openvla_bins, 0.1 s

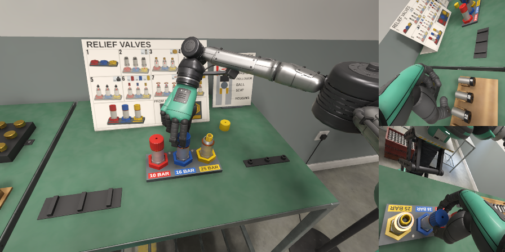R -17 31 494, -6 78 62, -33 57 -75, 31, tips 15 25 124, 24 71 125, 6 70 125, -10 40 62, -21 39 56. L -518 71 315, -5 78 63, -61 47 -63, 13, tips 17 -27 107, 17 -67 108, 6 -43 74, -10 -41 66, -22 -40 59. Base. Head -22 31. Camera 433, 6 -78 -63

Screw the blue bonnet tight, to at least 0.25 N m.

128 128 128 125 159 153 41 128 130 127 128 127 127 128 127 128 128 128 128 128 128 127 128 128 128 128 128 128 35 128 128 128 128 128 128 128 128 128 128 128 128 128 128 128 128 128 128 128 128
